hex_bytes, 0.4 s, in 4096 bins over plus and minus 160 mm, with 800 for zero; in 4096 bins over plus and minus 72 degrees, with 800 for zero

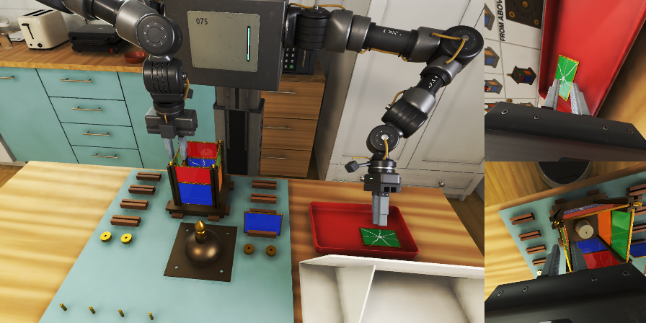R -164 447 584, 0 100 0, 100 0 -9, 22. L 359 576 476, -6 72 -69, 6 69 72, 22. Base. Camera 610, 0 63 78, 100 -1 0

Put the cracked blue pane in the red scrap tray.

7FD80371B800800800CD480979F7637C28027FCCD4800800800
